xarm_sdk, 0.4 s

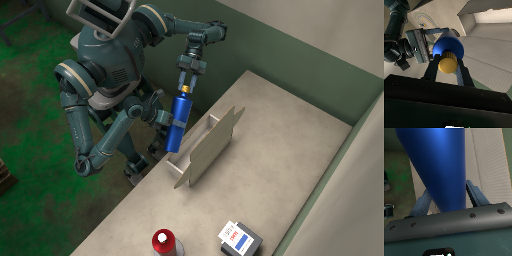R 428 -65 1073, 43 53 -74, 86 3 52, 71. L 384 49 1145, 33 -79 -52, 67 58 -46, 34. Base. Camera 908 -522 2077, -35 40 -84, 78 63 -2
right.set_servo_cartesian([428.2, -64.8, 1072.5, 144.8, -26.0, 108.9])
right.set_gripper_position(545)
left.set_servo_cartesian([383.8, 49.3, 1145.2, -138.5, 45.8, 163.4])
left.set_gripper_position(263)
base.move(0.0, 0.0, 0.0)

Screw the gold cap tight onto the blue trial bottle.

right.set_servo_cartesian([427.2, -63.4, 1074.8, 144.6, -26.4, 109.2])
right.set_gripper_position(436)
left.set_servo_cartesian([382.9, 48.1, 1144.0, -170.3, 58.0, 123.3])
left.set_gripper_position(356)
base.move(0.2, 0.0, 0.0)
